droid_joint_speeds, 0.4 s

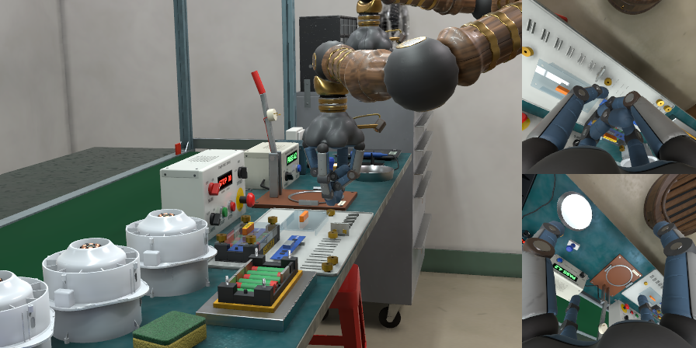R joints 64 89 -84 112 91 -96 -42, 621 -349 275, 0 0 -100, 0 100 0, 195, tips 0 -110 179, 109 0 179, 0 109 179, -109 0 179. L joints 50 71 -95 114 71 -94 56, 601 186 98, 0 1 -100, -99 14 0, 0, tips 0 -14 154, 15 0 179, 0 25 113, -15 0 179. Torso joints 291. Base. Camera 272 1627 426, 32 -93 -18, -95 -32 -3

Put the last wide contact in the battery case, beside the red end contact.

[0.00, 0.00, 0.00, 0.00, 0.00, 0.00, 0.00, 0.00, 0.000, 0.000, 0.000, 0.000, 0.000, 0.000, 0.000, 0.000, 0.000, 0.000, 0.000, 0.000, -0.10, -0.16, -0.09, -0.06, -0.18, 0.05, 0.44, 1.00, 0.000, 0.000, 0.000, 0.000, 0.000, 0.000, 0.000, 0.000, 0.000, 0.000, 0.000, 0.000, 0.001, 0.000, 0.000, 0.000]
